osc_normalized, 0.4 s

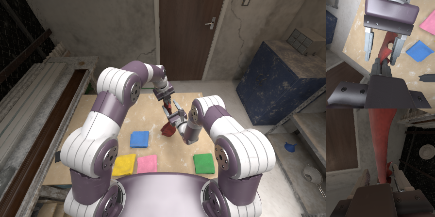R 529 -37 1160, 90 43 -1, -41 87 -26, 60. L 530 -26 1190, 11 -23 -97, -42 87 -26, 7. Base. Head 0 52. Camera 19 -1 1783, 62 0 -79, 0 -100 0

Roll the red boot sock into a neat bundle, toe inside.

[0.000, 0.000, 0.000, 0.000, 0.000, 0.000, -0.28, 0.000, 0.000, 0.000, 0.000, 0.000, 0.000, 0.85, 0.000, 0.000, 0.000, 0.000, 0.000]
